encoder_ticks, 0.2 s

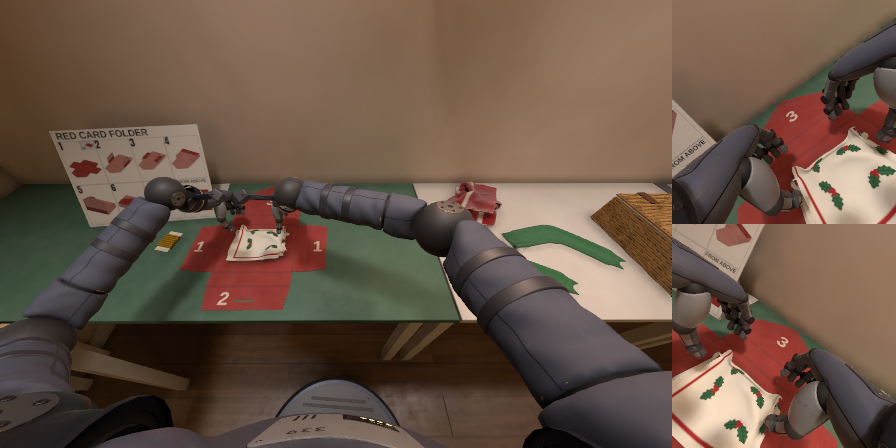R joints 75 -8 -91 64 48 -56 70, 580 212 69, -6 21 -98, 96 28 0, 58, tips 15 10 125, 21 84 126, 4 83 125, -13 80 122, -28 86 109. L joints 27 52 -21 98 54 -66 20, 575 342 71, 0 -15 -99, -100 6 -1, 58, tips 15 -11 125, 21 -84 126, 4 -83 125, -12 -80 122, -28 -87 110. Torso joints 651. Base. Camera 128 5 580, 66 4 -75, 6 -100 0
2905,1961,1012,2777,2588,1407,2850,58,15,10,125,21,84,126,4,83,125,-13,80,122,-28,86,109,2355,2639,1809,3166,2662,1293,2277,58,15,-11,125,21,-84,126,4,-83,125,-12,-80,122,-28,-87,110,651,0,0,2048

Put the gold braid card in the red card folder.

2914,2006,1015,2844,2616,1417,2786,75,15,2,125,21,92,126,4,91,125,-13,91,122,-27,93,108,2335,2663,1831,3198,2619,1270,2368,74,15,-2,125,21,-92,125,4,-91,126,-12,-91,122,-28,-93,107,651,0,0,2048
